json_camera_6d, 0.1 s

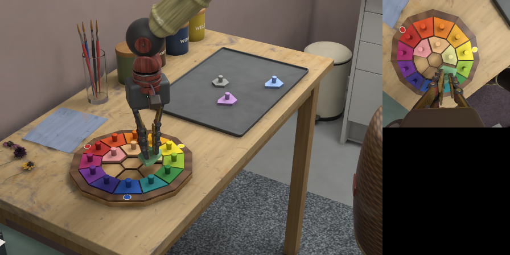R -97 46 1414, 0 85 53, 95 -16 25, 12. Base. Camera 1721, 0 -85 -53
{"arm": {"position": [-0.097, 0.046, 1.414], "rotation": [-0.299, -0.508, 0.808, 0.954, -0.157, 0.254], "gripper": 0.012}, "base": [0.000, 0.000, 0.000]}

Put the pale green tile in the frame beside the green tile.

{"arm": {"position": [-0.097, 0.053, 1.419], "rotation": [-0.299, -0.508, 0.808, 0.954, -0.158, 0.254], "gripper": 0.000}, "base": [0.000, 0.000, 0.000]}
